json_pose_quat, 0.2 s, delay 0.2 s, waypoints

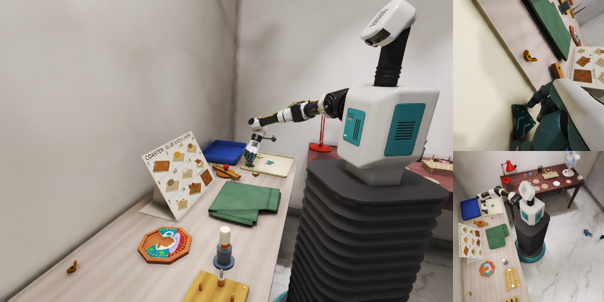R 233 -656 20, 24 -9 -97, 33 94 0, 36, tips 15 12 124, 15 83 125, 6 43 74, -10 40 66, -21 39 59. Base. Camera 587 684 588, -14 -93 -34, -99 14 4
{"arm": {"position": [0.233, -0.656, 0.020], "rotation": [0.129, 0.168, 0.977, -0.023], "gripper": 0.036, "thumb": [0.015, 0.012, 0.124], "index": [0.015, 0.083, 0.125], "middle": [0.006, 0.043, 0.074], "ring": [-0.010, 0.040, 0.066], "little": [-0.021, 0.039, 0.059]}, "base": [0.000, 0.000, 0.000]}

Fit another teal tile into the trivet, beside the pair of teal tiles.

{"arm": {"rotation": [0.128, 0.169, 0.977, -0.018], "gripper": 0.028, "thumb": [0.015, 0.018, 0.124], "index": [0.015, 0.078, 0.125], "middle": [0.006, 0.044, 0.073], "ring": [-0.010, 0.041, 0.066]}, "base": [0.000, -0.001, 0.000]}
